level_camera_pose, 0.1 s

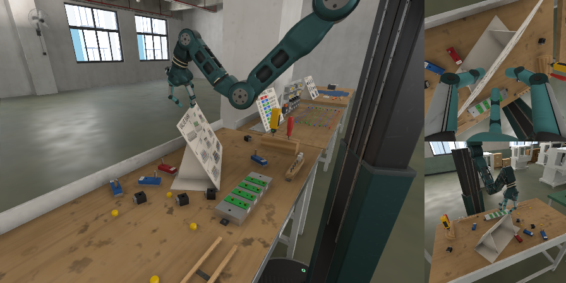R -101 188 882, 19 93 31, 97 -22 7, 44, tips 0 -31 153, 26 15 152, -26 15 152. Base. Camera 493, 0 38 93, 100 -1 0
R475547471519593531597478507044t500500500i500500500m500500500 B500500500

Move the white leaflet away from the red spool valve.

R475548473520592533598480496044t500500499
